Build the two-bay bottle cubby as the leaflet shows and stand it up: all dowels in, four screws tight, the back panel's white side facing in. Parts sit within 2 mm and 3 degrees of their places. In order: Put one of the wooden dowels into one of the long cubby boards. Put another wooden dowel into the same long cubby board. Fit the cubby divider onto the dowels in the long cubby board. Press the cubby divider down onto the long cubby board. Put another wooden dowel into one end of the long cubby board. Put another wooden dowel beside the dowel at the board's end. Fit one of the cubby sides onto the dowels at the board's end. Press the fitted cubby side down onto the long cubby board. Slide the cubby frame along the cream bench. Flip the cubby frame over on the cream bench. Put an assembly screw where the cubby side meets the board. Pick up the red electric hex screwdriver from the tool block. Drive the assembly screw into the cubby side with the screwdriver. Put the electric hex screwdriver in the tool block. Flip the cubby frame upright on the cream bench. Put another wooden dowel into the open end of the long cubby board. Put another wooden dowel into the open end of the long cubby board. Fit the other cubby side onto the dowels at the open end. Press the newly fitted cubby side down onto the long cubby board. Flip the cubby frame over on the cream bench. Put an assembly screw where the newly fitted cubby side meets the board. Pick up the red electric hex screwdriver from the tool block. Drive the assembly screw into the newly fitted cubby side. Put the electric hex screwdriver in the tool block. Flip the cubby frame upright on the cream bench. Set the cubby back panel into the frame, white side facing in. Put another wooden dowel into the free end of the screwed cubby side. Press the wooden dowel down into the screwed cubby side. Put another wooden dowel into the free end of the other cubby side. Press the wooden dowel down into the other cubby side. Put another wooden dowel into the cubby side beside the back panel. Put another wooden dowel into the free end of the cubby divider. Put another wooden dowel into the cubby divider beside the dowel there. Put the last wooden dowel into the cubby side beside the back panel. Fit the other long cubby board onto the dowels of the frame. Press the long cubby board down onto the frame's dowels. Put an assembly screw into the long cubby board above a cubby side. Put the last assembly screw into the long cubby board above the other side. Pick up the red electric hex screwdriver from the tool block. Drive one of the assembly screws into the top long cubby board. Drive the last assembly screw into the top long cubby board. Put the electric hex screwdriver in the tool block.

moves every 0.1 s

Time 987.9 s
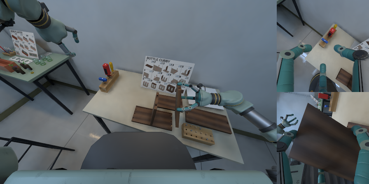C549 R558602333405519525507591459142t500426646i576536644m426536645e636589250 L417547372491580560565459564064t500540646i535480646m465480647e377534296 E500549

R511519483525497505500t501505501i451490506
R511522483524497505500t501505501
R510526483524498505500t501505501
R509528485521498504500t501504501
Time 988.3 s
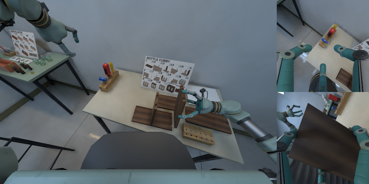C549 R562608328404507526503599485142t500426646i576536644m426536645e632597244 L417547372491580560565459564064t500540646i535480646m465480647e377534296 E500549

R507530488517499504500t501504501m549490505
R505526492511499502500t501504501
R502517495506500501500t501504501
Rt501504501
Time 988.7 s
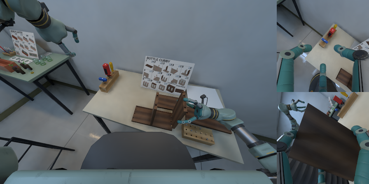C549 R564617325403500525500600500142t500426646i576536644m426536645e628604241 L417547373491580560565459564064t500540646i535480646m465480647e377534296 E500549

R499501498501500500500t501504501
Rt501504501
Rt501504501
Rt501504501
Rt501504501
Rt501504501
Rt501504501
R499498499t501504501
Rt501504501
Rt501503501
Rt501503501
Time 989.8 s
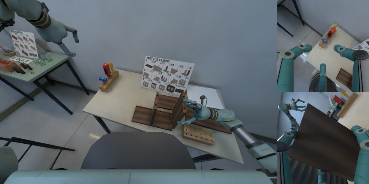C549 R564618325403500525500600500142t500425647i576536644m426536645e628605241 L417547373491580560565459564064t500540646i535480646m465480647e377534296 E500549

Rt501503501m550490505
Rt501503501i450490506
R500499500t501503500
R499502501500500501500t501503500
R499505502500499502500t501503500
Rt501503501
Rt501503501
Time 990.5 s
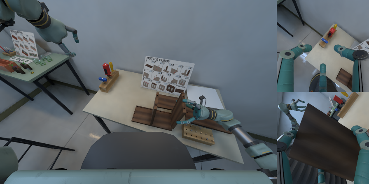C549 R564619326403498525498600500142t500425646i576536644m426536645e627606242 L417547373491580560565459564064t500540646i535480646m465480647e377534296 E500549

Rt501503501
R499499499t501503501
Rt501503501
Rt501503501
Rt501503501
R499500498t501503501
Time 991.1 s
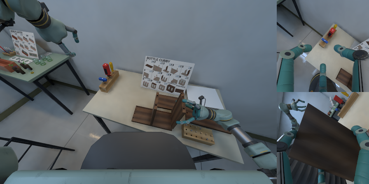C549 R564620326403498524498600500142t500425647i576536644m426536645e626607242 L417547373491580560565459564064t500540646i535480646m465480647e377534296 E500549

R499503498500500501500t501503501
R499505498t501503500
R499507498t501503500
R499507499t501503500
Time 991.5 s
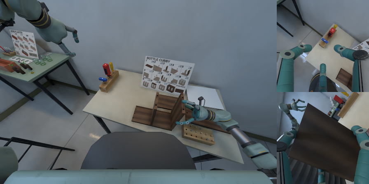C549 R564621326403497525497600500142t500425646i576536644m426536645e626607242 L417547373491580560565459564064t500540646i535480646m465480647e377534296 E500549

R499507499t501503501
R499507499t501503501
Rt501504501m551492505
Rt501504501
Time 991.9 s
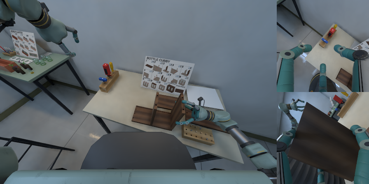C549 R564622326403497525497600500142t500423646i576534644m426534645e625608243 L417547373491580560565459564064t500540646i535480646m465480647e377534297 E500549

Rt501504501
Rt501504501i450493505
Rt501505501
Rt501504501i461491507m539490506
R499503499t500501500i489497504m512497504
R499502499t500499500i501501500m500501500 L500499499
Rt500499500i502503500m499503500
R499500499t500498501i502504500m498504500
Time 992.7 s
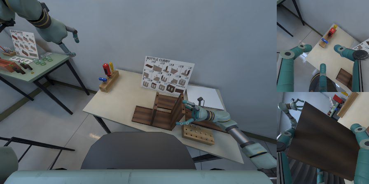C549 R564623326403497525497600500142t500419645i579533643m423533644e625608243 L417547373491580560565459564064t500540646i535480646m465480647e377534297 E500549

Rt500497500i502503499m498504499
Rt500489495i505508496m494508495
Rt500481488i511512490m488513489
Rt500485491i506512493m492513492
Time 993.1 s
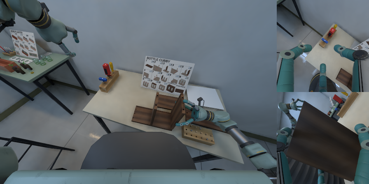C549 R563623326403497524497600500142t500408640i584541640m417541640e625608243 L417547373491580560565459564064t500540646i535480646m465480647e377534296 E500549

Rt500493495i502508495m497508495
Ri498504499m501503499
hold
R501498498t500501501
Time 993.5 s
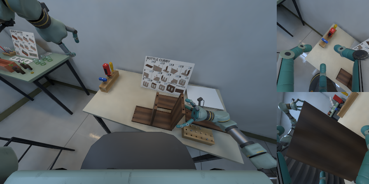C549 R563623326403497524497600500142t500401635i586549635m414549636e625608243 L417547373491580560565459564064t500540646i535480646m465480647e377534296 E500549

R508497497
R517495495m501500500
R523494493
R524494493
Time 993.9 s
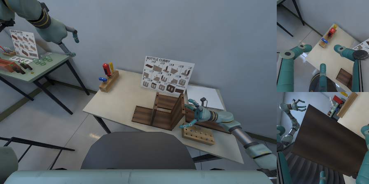C549 R568622324403497525497600500142t500402636i586549635m415549636e626607242 L417547373491580560565459564064t500540646i535480646m465480647e377534296 E500549

R517495494
R509496497
hold
hold
hold
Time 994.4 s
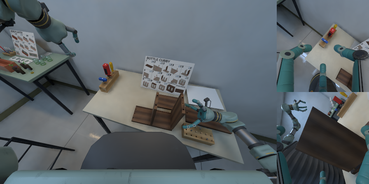C549 R572621324403497524497600500142t500402636i586549635m415549636e628604241 L417547373491580560565459564064t500540646i535480646m465480647e377534296 E500549

hold
B500497495
B499488482
B497476463
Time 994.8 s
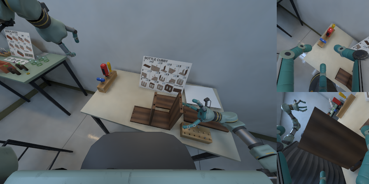C549 R573621324403498524498600500142t500402636i585549636m415549636e629604243 L418548373492580560565459564064t500540646i535480646m465480647e377534295 E500549

B495467448
B494462440
B494462442
B495468451
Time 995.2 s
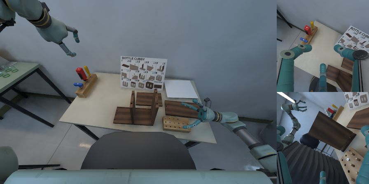C549 R571622323403496524496600500142t500402636i586549635m415549636e624604243 L417547372490580560566460564064t500540646i535480646m465480647e372534294 E500549

B497479468
B498491486
hold
hold
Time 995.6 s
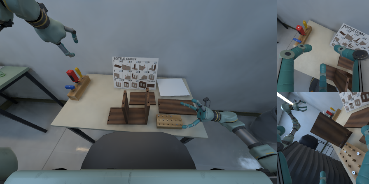C549 R571621324403497524497600500142t500402636i585549636m415549636e628605241 L416548373491580560565459564064t500540646i535480646m465480647e376535296 E500549

hold
hold
hold
hold
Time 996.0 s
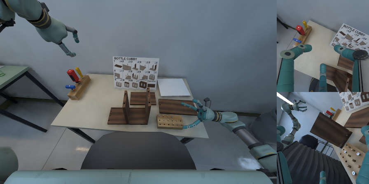C549 R572622324403497524497600500142t500402636i585549635m415549636e627604241 L417547373491580560565460564064t500540646i535480646m465480647e376534296 E500549

hold
hold
hold
hold
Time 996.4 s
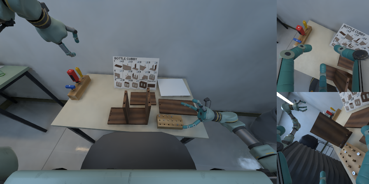C549 R572621324403497524497600500142t500402636i585549635m415549636e628604241 L417547373491580560565459564064t500540646i535480646m465480647e377534296 E500549

hold
hold
L508499493498496496500
L515499488497491493500
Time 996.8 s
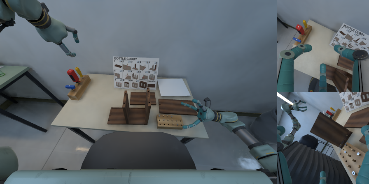C549 R572621324403497524497600500142t500402636i585549635m415549636e628604241 L418547372491580559564459565064t500540646i535480646m465480647e377534296 E500549

L526501483496488490500e510491509
L532503481495487490500e512490511
L537506480495488490500e514489512
R501498499500500499500t500504503i497498503m502499502 L539508481495488491500e516487513
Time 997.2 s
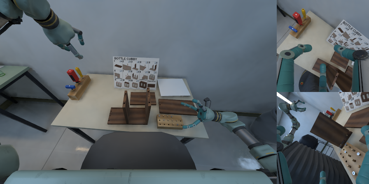C549 R572621324403497524497600500142t500402636i585549636m415549636e628604241 L428549366492584554549456575064t500540646i535480646m465480647e380531299 E500549

R505494503499499494500t500512508i490494508m509495507 L539509481495489492500
R508490508498498488500t500512508i490494508m508495507 L539510482496489492500
R506485517497497482500t500512507i490494508m509495507 L539511482496489492500
R500482525496497480500t500509504i490494505m508495506 L540511482496489493500e521495518
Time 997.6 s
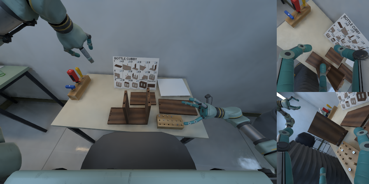C549 R573619327403510522509600498142t500416645i575543644m424544643e631600244 L441552361493587549536456582064t500540646i535480646m465480647e385529304 E500549

R492480531496497479500t500507502i489494503m509495504 L541512482495489493500e525495520
R486480534496497479500t500505501i489494502m510495503 L542513482495489493500e526496520
R481480534496497479500t500504500i489494500m509495501 L544514481495489493500e528497521
R477480533496497480500t500504500i490494500m511494500 L544514481495488493500e529498521
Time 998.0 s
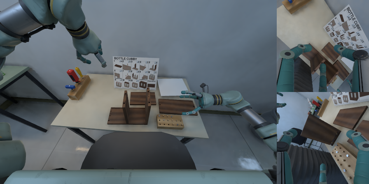C549 R569614337407532517531595494132t500423647i561535647m436537647e633592255 L454557355494590544522459588064t500540646i535480646m465480647e393527309 E500549

R474479531497497480500t500506500i490494500m510494500 L544514481496488493500e532500522
R471479529497497480500t500510500i490494500m510494500 L543515481496489493500e532500520
R468479527497497480500t500510500i490494500m510494500 L541515482496489494500e531501519
R466479525497497480500t500509500i490494500m510494500 L539515482496490494500e532503518
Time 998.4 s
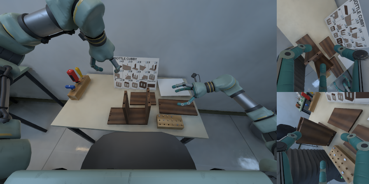C549 R561609347415552512551586492105t500434647i549528647m448530647e631588270 L468562349495592539508462592064t500540646i535480646m465480647e403526315 E500549

R464478522496497480500t500508500i490494500m510494500 L539516482495490494500
R463478520496497479500t500508500i489494500m510494500 L541517482495489494500
R461478516496497479500t500509500i490495500m510494500 L542518482495488494500e538508518
R459478513496496479500t500509500i496498500m510494500 L543519482495488494500
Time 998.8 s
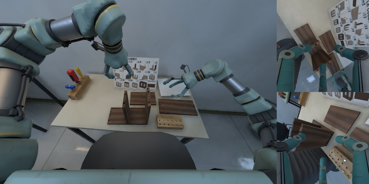C549 R550603353428569506569572490080t500445647i537522647m460523647e624582286 L481568344496594533495467594064t500540646i535480646m465480647e414528321 E500549

R458477509496496479500t500510500i496498500m504498500 L542519481496488495500
R458477506496496478500t500509500m504498500 L541520481496489495500
R457478502496496478500t500511500 L538521482496489495500
R457479498496496478500t500509499i487492497m514492497 L536521483495489495500e534516511
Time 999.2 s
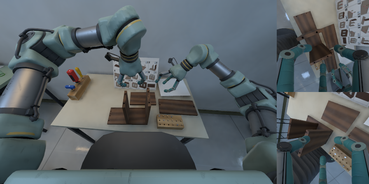C549 R537598355446584500584554490067t500457647i535520647m465520647e614572302 L494575338497596528481472594064t500540646i535480646m465480647e426532326 E500549

R457481494496496478500t500503500i500499500m501499500 L535522484495489495500e533516509
R458482490496496478500t500501500i502501500 L534523484495489495500
R459485486496495477500 L533525484496489496500
R461488482495495477500t500501500 L531527484496488496500
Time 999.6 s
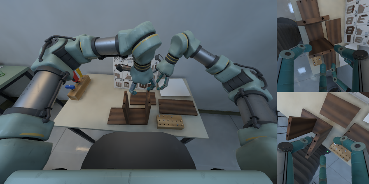C549 R525593352468594493594532493063t500459647i534519646m466519647e600560315 L505582333499597523469478592064t500540646i535480646m465480647e437537328 E500549

R465494479495495477500 L528529485496488496500
R472500478495496478500 L525532485495488496500e523525503
R483510479496496479500 L520533487495489496500
R493517482496496482500 L515532488496490497500
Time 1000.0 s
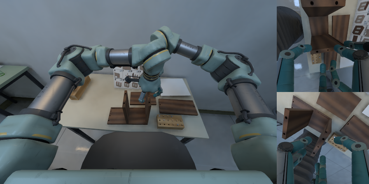C549 R518593346491599486600508496064t500460647i534520646m466520647e586549323 L513592329500598518456484588064t500540646i535480646m465480647e445544329 E500549

R499515488497497487500 L509523492497493498500
R501509493 L505513495
hold
hold
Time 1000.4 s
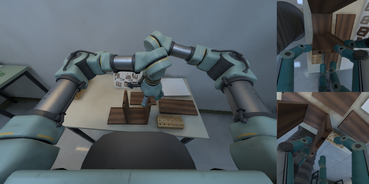C549 R518597344500599484600500498064t500460647i534520646m466520647e581548324 L515596327500599516452486587064t500540646i535480646m465480647e447549330 E500549

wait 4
R498499498 L498499500
hold
hold
hold
